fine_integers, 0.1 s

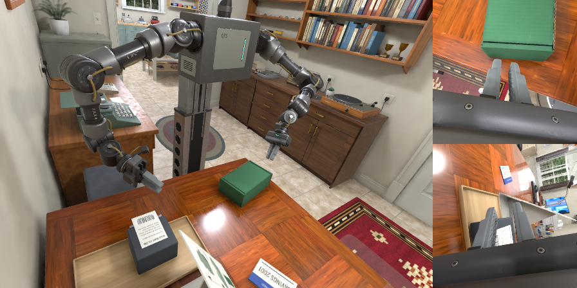R 375 -514 139, 87 39 -29, 31 1 95, 24. L 458 31 112, 20 -63 -75, -97 -1 -25, 12. Base. Camera 874 -783 668, -59 62 -52, 66 74 13
37471,-51357,13860,12657,17186,13854,2390,45844,3093,11240,18226,-19717,9213,1247,0,0,0

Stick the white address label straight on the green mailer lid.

36884,-56362,13186,11696,15934,14242,2390,45860,3113,11227,18214,-19697,9231,1247,-1,-4,-2
